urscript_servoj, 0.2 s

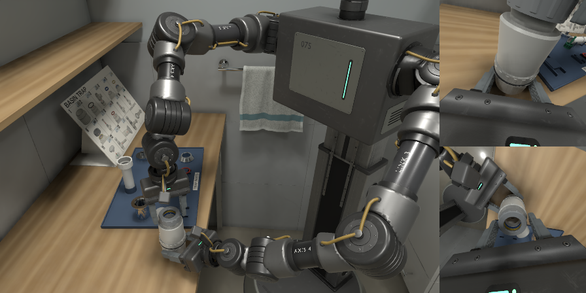R joints 100 0 -127 75 -57 19 -90, 583 -68 134, 0 0 -100, 98 -22 0, 64. L joints 55 17 -104 71 9 6 -118, 581 -65 18, 36 -86 -36, -92 -39 0, 65. Torso joints 811. Base. Camera 815 502 729, -48 -69 -54, -81 58 -2
servoj([1.7539, -0.0053, -2.2177, 1.3022, -0.9866, 0.3388, -1.5743]) # right
rq_move(106) # right
servoj([0.9582, 0.2915, -1.8166, 1.2325, 0.1590, 0.0977, -2.0548]) # left
rq_move(105) # left
set_torso([0.811])
set_base([0.000, 0.000, 0.0000])

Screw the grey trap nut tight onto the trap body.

servoj([1.7627, -0.0093, -2.2339, 1.3080, -0.9692, 0.3464, -1.9207]) # right
servoj([0.9607, 0.2925, -1.8170, 1.2365, 0.1568, 0.0940, -2.0548]) # left
rq_move(127) # left
set_torso([0.810])
set_base([0.000, 0.000, -0.0001])
